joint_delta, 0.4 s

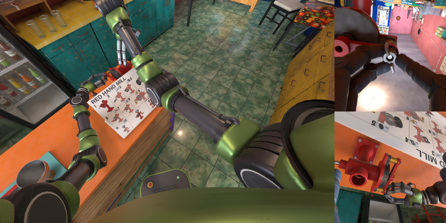R joints -25 64 62 -22 -99 -143, 722 50 349, -9 8 -99, -93 34 11, 126, tips 0 -75 146, 12 74 147, -12 74 147. L joints 16 25 67 82 -24 -171, 798 246 172, 66 -75 -1, 75 66 -5, 7, tips 0 15 145, 12 -14 146, -12 -6 145. Torso joints 653. Base. Camera 101 -13 782, 49 -12 -87, -23 -97 0

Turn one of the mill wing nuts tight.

R500501498500501500500 L501497500505499492525t500512500i500492500m500480501 B500500500
